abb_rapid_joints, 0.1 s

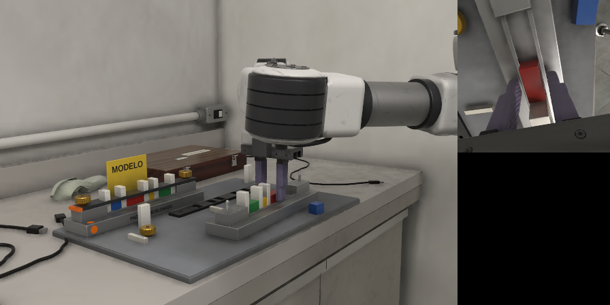R joints -75 92 85 127 -94 -92 28, 617 79 57, 1 0 -100, -98 -17 -1, 31. Torso joints 663. Camera -52 834 317, 71 -68 -18, -70 -72 -2
MoveAbsJ [-75.5,92.2,85.0,127.0,-94.2,-92.3,28.4], vmax, fine, tool0;
g_MoveTo 31.4;
Set_torso [663.3];

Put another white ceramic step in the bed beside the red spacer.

MoveAbsJ [-75.3,92.8,83.6,126.8,-95.5,-93.0,28.3], vmax, fine, tool0;
